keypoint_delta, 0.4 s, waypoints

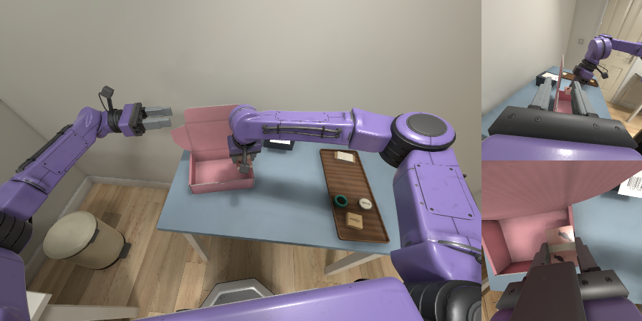R 8 531 413, -3 97 26, 99 -2 17, 51. L -222 397 463, 99 1 14, 14 1 -99, 39. Base. Head -8 53. Camera 634, 0 80 60, 100 0 0

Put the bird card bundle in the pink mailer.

R478574489501497511492499506 L500500500 B500500500
